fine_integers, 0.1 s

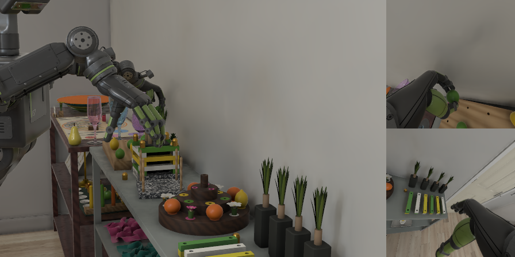R 432 -452 319, 0 0 -100, 98 -22 0, 96, tips 15 -12 123, 21 106 124, 4 106 125, -13 107 122, -28 104 102. L 381 740 187, 22 7 -97, -56 -80 -19, 27, tips 15 -27 124, 23 -68 125, 6 -69 125, -10 -41 57, -22 -41 51. Base. Camera 584 -1655 580, -2 98 -19, 100 2 1
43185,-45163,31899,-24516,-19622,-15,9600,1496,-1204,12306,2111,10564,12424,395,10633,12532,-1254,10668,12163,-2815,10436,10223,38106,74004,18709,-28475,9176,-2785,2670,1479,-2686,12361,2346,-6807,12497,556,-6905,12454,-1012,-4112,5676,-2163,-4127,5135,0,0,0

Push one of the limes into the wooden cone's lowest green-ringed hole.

43194,-45163,31903,-24514,-19623,-23,9600,1492,-1200,12307,2112,10562,12425,393,10631,12533,-1256,10666,12164,-2816,10434,10224,37065,71689,23501,-28380,9556,-2814,1140,1679,-5486,11361,2171,-5491,12097,550,-5663,11956,-1012,-4312,5576,-2099,-4052,5197,-5,8,1
